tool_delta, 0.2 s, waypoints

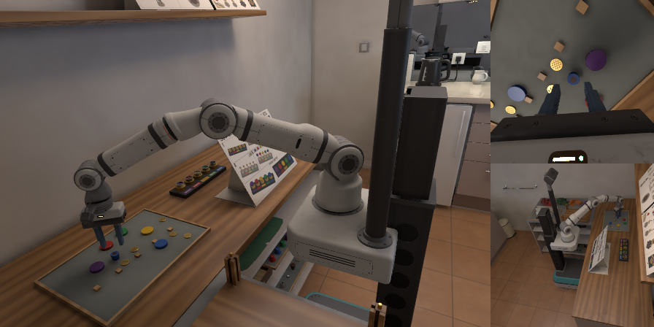R -442 555 750, 0 100 1, -99 0 -16, 41. Base. Camera 625, -3 40 91, 100 8 0

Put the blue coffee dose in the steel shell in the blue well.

R504502503500501500500
